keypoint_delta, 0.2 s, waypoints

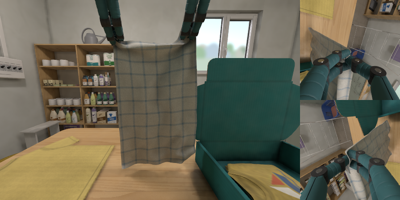R 97 -131 278, 1 76 65, -18 64 -75, 0, tips 0 -6 145, 12 2 147, -12 3 147. L -87 -124 282, 0 77 64, -17 -63 76, 0, tips 0 -1 142, 12 -7 149, -12 -1 142. Base. Head 0 9. Camera 279, 0 15 99, 100 0 0

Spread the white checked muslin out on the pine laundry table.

R491500505500499500500499500t500521488i500483491m500482491 L490499505501499500501499500t500476483i500529482m500513493 E500500
